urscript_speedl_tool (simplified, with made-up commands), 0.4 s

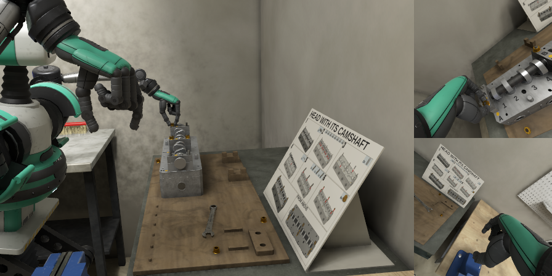R -151 125 590, 0 100 0, 100 0 7, 30, tips 15 16 125, 15 78 126, 6 44 74, -10 40 66, -22 39 59. L -152 330 1501, 5 100 0, -100 5 -8, 1, tips 15 -35 124, 16 -57 125, 7 -44 64, -10 -41 56, -22 -41 51. Base. Camera 1341, -1 26 97, 100 5 0

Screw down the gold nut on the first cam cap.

right: speedl(in_tool([0.000, 0.000, 0.000, 0.00, 0.00, 0.00]), a=5)
right: rq_move(174)
right: set_thumb([0.000, 0.000, 0.000])
right: set_index([0.000, 0.000, 0.000])
right: set_middle([0.000, 0.000, 0.000])
right: set_ring([0.000, 0.000, 0.000])
right: set_little([0.000, 0.000, 0.000])
left: speedl(in_tool([0.003, -0.001, 0.000, 0.00, 0.10, 1.99]), a=5)
left: rq_move(255)
left: set_thumb([0.000, 0.000, 0.000])
left: set_index([0.000, 0.000, 0.000])
left: set_middle([0.000, 0.000, 0.000])
left: set_ring([-0.001, -0.003, -0.001])
left: set_little([-0.001, -0.002, -0.002])
set_base([0.000, 0.000, 0.000])
